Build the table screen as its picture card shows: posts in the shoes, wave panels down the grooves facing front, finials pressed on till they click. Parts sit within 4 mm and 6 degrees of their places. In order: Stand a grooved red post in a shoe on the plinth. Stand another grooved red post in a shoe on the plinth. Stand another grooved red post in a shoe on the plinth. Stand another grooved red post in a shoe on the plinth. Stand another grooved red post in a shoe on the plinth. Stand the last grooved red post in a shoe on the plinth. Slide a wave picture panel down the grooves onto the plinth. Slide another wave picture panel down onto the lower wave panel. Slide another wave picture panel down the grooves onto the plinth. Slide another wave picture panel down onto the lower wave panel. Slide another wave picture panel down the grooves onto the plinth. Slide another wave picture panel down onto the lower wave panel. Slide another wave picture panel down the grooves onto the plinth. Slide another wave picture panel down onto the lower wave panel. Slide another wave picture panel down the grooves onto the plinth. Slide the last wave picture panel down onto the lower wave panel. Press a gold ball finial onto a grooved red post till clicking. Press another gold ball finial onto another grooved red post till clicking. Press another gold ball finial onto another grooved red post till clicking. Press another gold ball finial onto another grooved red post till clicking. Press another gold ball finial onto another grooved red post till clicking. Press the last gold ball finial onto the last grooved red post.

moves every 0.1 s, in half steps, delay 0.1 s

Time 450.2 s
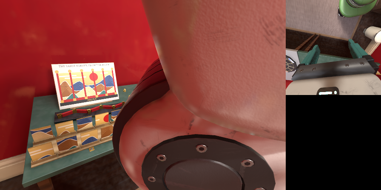C528 R585581340500600500441500419094e597555261

hold
R500496500
R500484500e500484500
R500468500e500468500
R500454500e500456500
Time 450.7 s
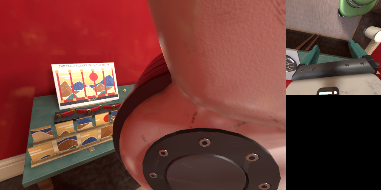C528 R585577340500600500441500419094e598551261

R500446500e502450502
R500448500e502450502
R500452500e502454500
R500458500e500458500
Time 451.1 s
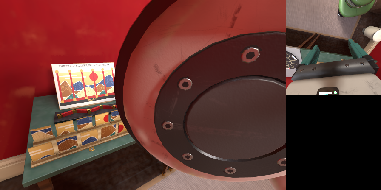C528 R585567340500600500441500419094e598541261

R500460500e500460498
R500460500e500460498
R500458500e500460500
R500460500e500460500
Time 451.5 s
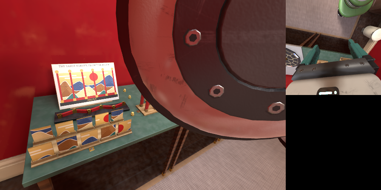C528 R585558340500600500441500419094e598532261

R500466500e498464498
R500476498e495472497
R500490498
hold
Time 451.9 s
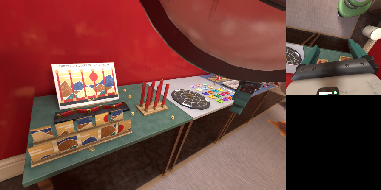C528 R585553339500600500441500419094e597527261

hold
hold
hold
B501499498
B506495489
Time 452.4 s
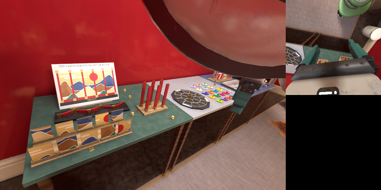C528 R585553339500600500441500419094e597527261

B514488474
B521480459
B526474447
B531470438
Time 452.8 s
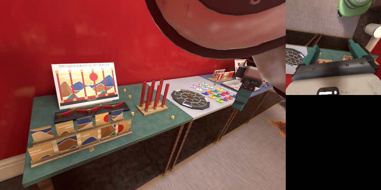C528 R595553348500600500434500425094e600527270

B533467433
R500500502 B533467432
B531470437
B527474447
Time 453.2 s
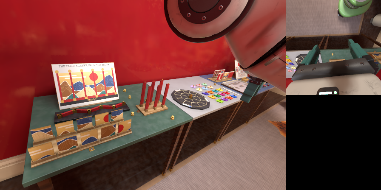C528 R618553362500600500420500440094e607527284

B521480459
B513488474
hold
hold
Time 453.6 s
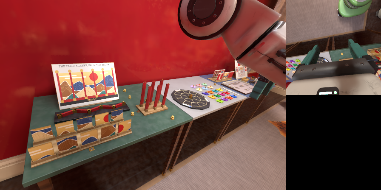C528 R630553367500600500414500449094e610527290

hold
hold
hold
hold
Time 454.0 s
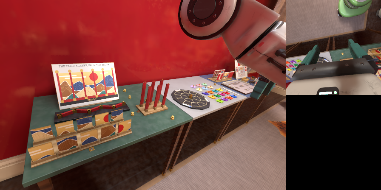C528 R630553367500600500414500449094e611527290

hold
R491502508500496500500
R479504520500492500500
R460506539500484500500
R444510554500476500500
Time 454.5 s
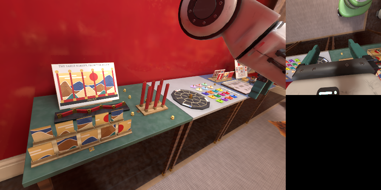C528 R627553370500600500416500445094e612527293

R432514566500472500500
R425514573500470500500
R424514576500468500500e521514578
R423514574500468500500
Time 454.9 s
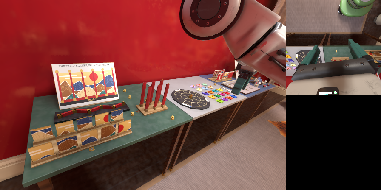C528 R612556384500600500430500429094e617529307

R421514574500468502500
R423514574502468502500
R423514574502468500500
R421516572500468500500
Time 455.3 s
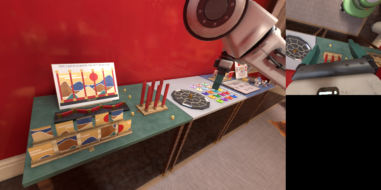C528 R596559400500600500448500414094e620530325

R421516572500468500500
R421516570500468500500
R420516568500468500500e484506600
R418516569502466502500
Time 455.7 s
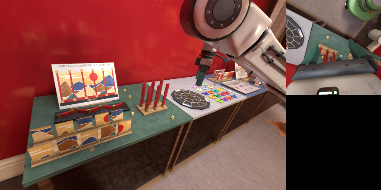C528 R579563416501600499470499405094e619530347

R418516567502468502500
R418516565502468500460
R416518565500468500460e461504594
R416518565500468502460e442528589
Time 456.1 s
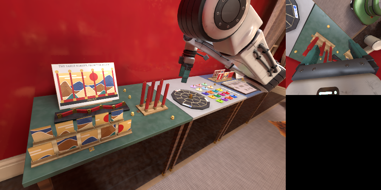C528 R562567430501600500494500400094e612530368

R413518561500468502500e439528581
R413518561502468500460e443508581
R415518559502468500460
R413518559502468500460e440494575
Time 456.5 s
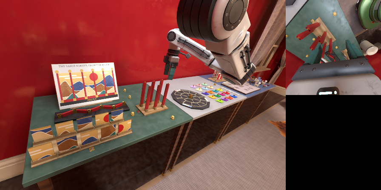C528 R543571443500600499518499402068e600532386

R413518559502468500466e426514565
R412520557502468500500e423514560
R417520550502470502500
R426516545502474502500e435502546
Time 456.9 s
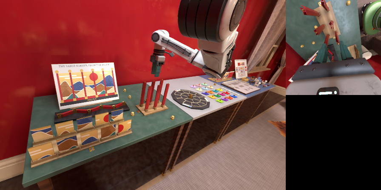C528 R524575456500600500541499409032e584533399

R447510533502480500500e442514530
R467506522500488500500e462512517
R486502511
hold
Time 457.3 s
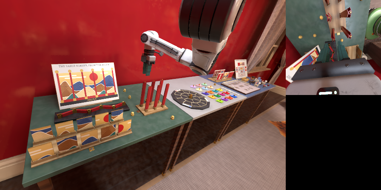C528 R514577462500600499552499414030e575535404

R500500500
hold
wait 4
R502498500
hold
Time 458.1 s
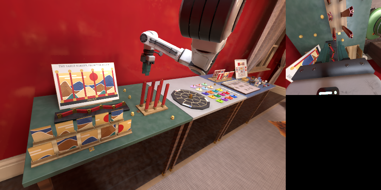C528 R514577462500600500552500414030e575535404

hold
hold
R502512500500498500500
R502526498
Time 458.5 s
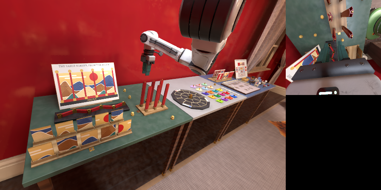C528 R514578462500600500552500415030e576535404

R503548495
R505564493500498500500
R503566495
R502556498
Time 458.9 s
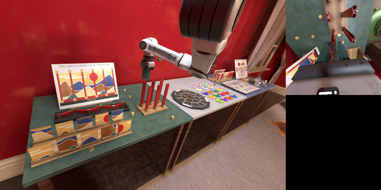C528 R515590461500600500553500415030e575540401

R502544498
R502532498
R500516500
hold
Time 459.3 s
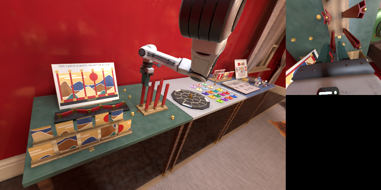C528 R515597461500600500553500415030e575543399

R500500500
R500500498500500500470
hold
hold
hold
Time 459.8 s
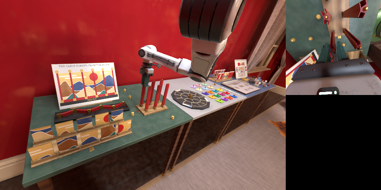C528 R515598461500600500553500415017e575543399

hold
hold
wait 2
R500484500e500500498
R500466500
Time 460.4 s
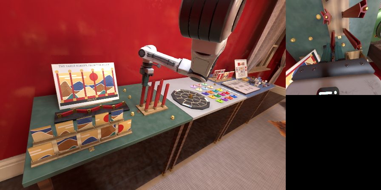C528 R515597461500600500553500415015e575543399

R498440500
R496416499
R480404491
R461408482500502500500
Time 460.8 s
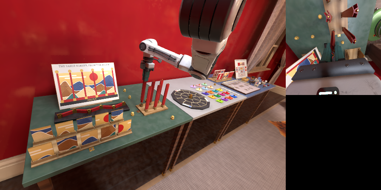C528 R514583461500600500553500415015e576537403

R436430472e468482528
R417456463500502500500
R404486459
R402504458500502500500
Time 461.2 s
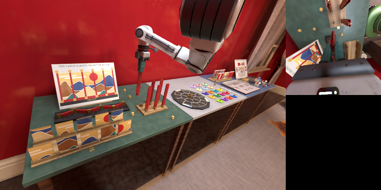C528 R500570454500600500552500414015e567534408

R401516456500504500500
R401518456e431518512
R402518458500502502500e428518508
R402516458500504502500e426512508
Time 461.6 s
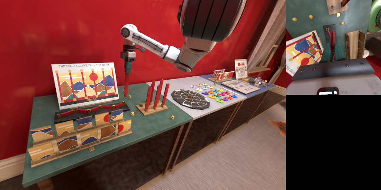C528 R479574445500600500550500413015e552537411

R402516458e424506509
R404518457500502500500e422506505
R404516457500502500500
R402516458500504500500
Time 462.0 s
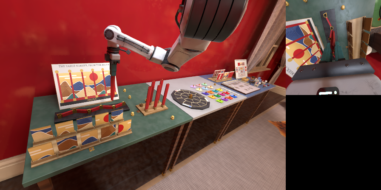C528 R458577436500600500548500412015e536538413

R401516456
R404516457500502502500
R412516462500502502500
R428514468e435502485
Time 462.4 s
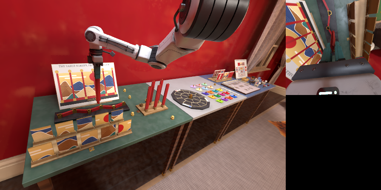C528 R437581427500600500546500411015e518536412

R454516479500502502500e459506487
R478520490
R494514499
hold
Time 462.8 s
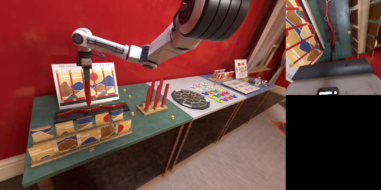C528 R428585424500600500545500411015e513537410

hold
R502498500
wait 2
R500510500500500498500
R498522500500502498500
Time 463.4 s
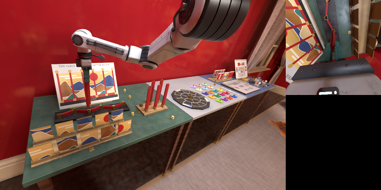C528 R428585424500600500545500411015e512537410

R498528500
R500526502
R500524502
R500526500
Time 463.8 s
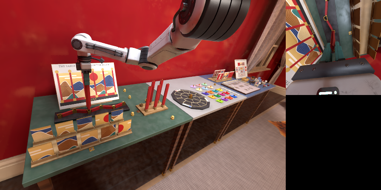C528 R428591424500600500545500411015e512539409

R500526498
R502526500
R502514500
hold
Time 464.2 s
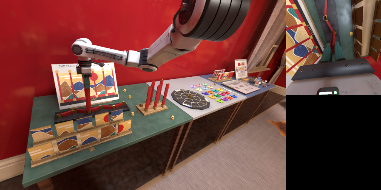C528 R428597424500600500545500411015e512541408

R500500500
hold
R500500500500500498512
hold
hold
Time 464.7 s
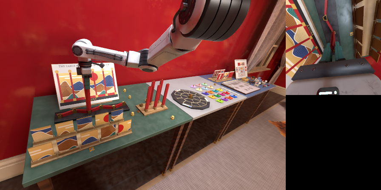C528 R428597424500600500545500411015e512541408

hold
R500500500500500500500
hold
R500496500
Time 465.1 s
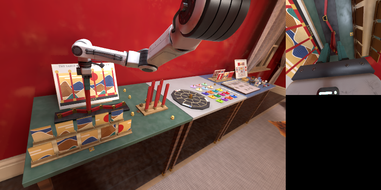C528 R428597424501600500545499411027e512541408

R500484500
R500468498
R502440498
R503420493500500500503e500478514
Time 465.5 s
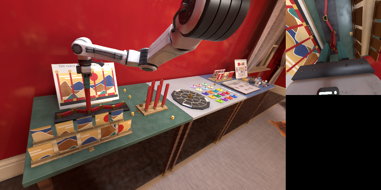C528 R428592424501600500545499411027e512538409

R509428480
R516452465
R539482453
R562506445500498500500
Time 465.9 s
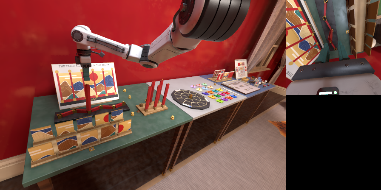C528 R431579419500600500545500411030e516538410

R585518453
R598520465e595534488
R606522478498498498500e607518494
R609524484e609516488
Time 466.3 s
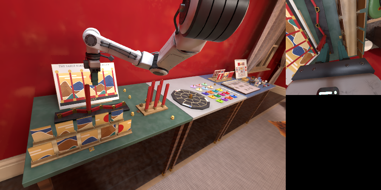C528 R449583410500600500546500411030e535545408

R611524487500498498500
R610522490
R610522490500498500500
R610522490
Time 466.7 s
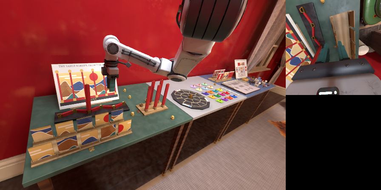C528 R472587407500600501547501412030e558549401

R610522490500498498500
R606522490
R590518491500498498500
R566514493
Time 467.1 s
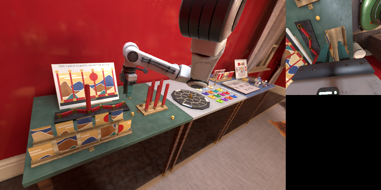C528 R494592405500600501548501412030e579549390

R534508496
hold
hold
hold
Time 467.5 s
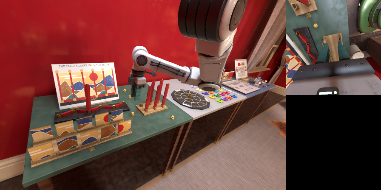C528 R501593404500600501548500412030e583548388

hold
R502502500
R508504499498500500500
R514508500e510508484
R518512499e510512478
R522516496500502498500e512512474
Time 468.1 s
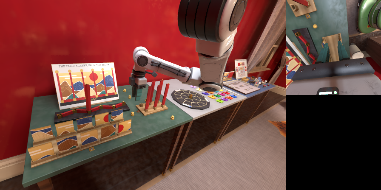C528 R503595404500600500548499412030e585550385

R528518497e515512469
R532522495498502498500e518516462
R533524492498502498500e517518457
R537526490498502498500e518518450
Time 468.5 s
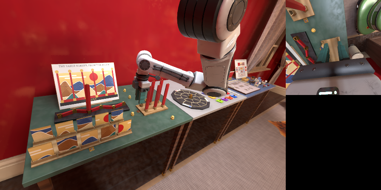C528 R509599403501600499547498412030e589553377

R541528489498502498500e517520446
R542530485495502497500e514524441
R539530481495502497500e512524437
R539532479496502499500e509524432
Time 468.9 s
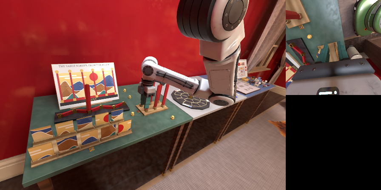C528 R517605401503600496546495411030e592557364

R539532477e506526428
R534532476498502500500e500528425
R530532473496502501500e493528424
R528530471e487526423
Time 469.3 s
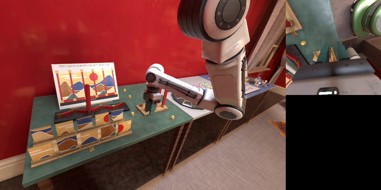C528 R525612396503600494544493411030e593563348

R524528472498502500500e481526424
R520526474498502500500e473528425
R516526475498500500500e468528428
R510522478498498502500e462526433
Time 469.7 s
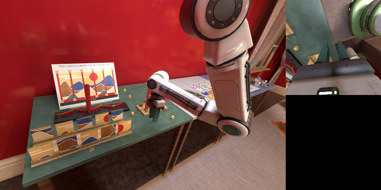C528 R530618390502600492543492410030e587569332

R505518481e457524436
R502516486500500502500e452524441
R500514490502500502500e449522448
R499512494504498501500e448522454
